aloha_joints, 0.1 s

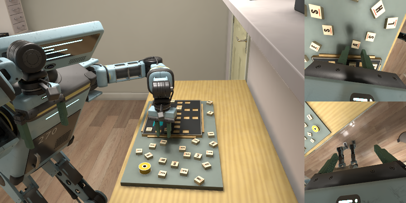R joints 163 50 -87 114 -51 109 -109, 368 -227 1136, 0 0 -100, 0 -100 0, 110. L joints 119 55 -86 116 90 -91 -19, 464 248 866, 0 -2 -100, -99 -17 1, 36. Torso joints 341. Base. Camera 929 -628 1505, -45 78 -44, 88 47 -7
[2.071, 0.957, -1.503, 2.032, 1.566, -1.593, -0.329, 0.33, 2.838, 0.878, -1.527, 1.990, -0.885, 1.897, -1.902, 1.00, 0.341, 0.000, 0.000, 0.000]

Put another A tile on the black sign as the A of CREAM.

[2.058, 0.937, -1.507, 2.029, 1.549, -1.578, -0.326, 0.33, 2.837, 0.879, -1.527, 1.990, -0.885, 1.896, -1.903, 1.00, 0.341, 0.000, 0.000, 0.000]
